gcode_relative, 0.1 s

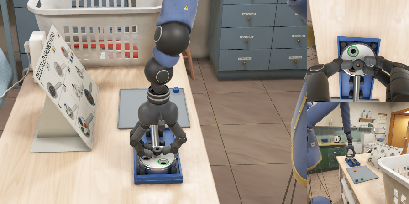R 549 145 62, 1 0 -100, 96 27 1, 24, tips 0 -24 159, 15 24 160, -15 23 160. Base. Camera 291 1280 881, 20 -85 -49, -97 -23 0

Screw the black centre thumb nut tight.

G91 G1 X0.3 Y0.4 Z0.1 A0.0 B0.0 C-0.4 S18.8
M100 (thumb) 0.0 -5.0 -0.2
M100 (index) 0.0 -2.1 -0.3
M100 (middle) 0.0 -1.6 0.0
